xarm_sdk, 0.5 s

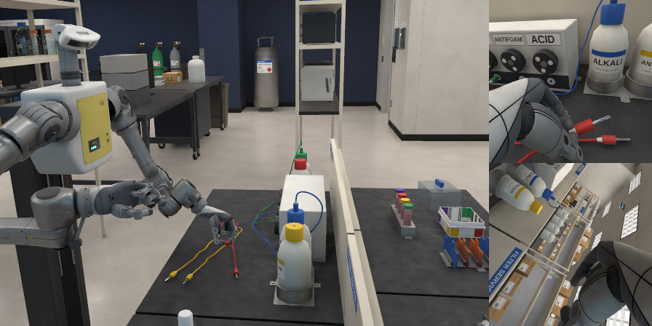R 521 -549 409, 95 -32 -2, 32 94 10, 19, tips 16 26 122, 17 75 123, 7 47 80, -11 44 71. L 565 -35 81, 24 -43 -87, -87 -50 0, 0, tips 18 -41 122, 19 -60 123, 7 -47 71, -11 -45 63. Base. Camera 865 -1472 772, -15 95 -27, 99 15 -3
right.set_servo_cartesian([520.8, -549.2, 408.7, 103.4, 84.2, 84.5])
right.set_gripper_position(152)
right.move_thumb(15.7, 26.4, 122.1)
right.move_index(17.3, 75.2, 123.2)
right.move_middle(6.6, 46.9, 80.1)
right.move_ring(-10.7, 43.6, 71.1)
left.set_servo_cartesian([564.6, -35.4, 81.2, 179.9, -29.8, -60.2])
left.set_gripper_position(0)
left.move_thumb(18.1, -41.0, 122.2)
left.move_index(19.2, -59.5, 123.4)
left.move_middle(6.9, -46.7, 70.8)
left.move_ring(-10.8, -44.8, 62.7)
base.move(0.0, 0.0, 0.0)

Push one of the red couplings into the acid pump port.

right.set_servo_cartesian([520.6, -549.2, 408.9, 103.5, 84.3, 84.6])
right.set_gripper_position(151)
right.move_thumb(16.0, 26.9, 122.1)
right.move_middle(6.6, 47.0, 80.1)
left.set_servo_cartesian([585.4, 20.2, 76.1, 180.1, -29.8, -33.1])
left.move_thumb(19.1, -53.9, 117.3)
left.move_index(21.3, -48.0, 117.5)
left.move_middle(6.9, -49.0, 68.1)
left.move_ring(-10.8, -46.5, 60.0)
base.move(0.0, 0.1, 0.0)
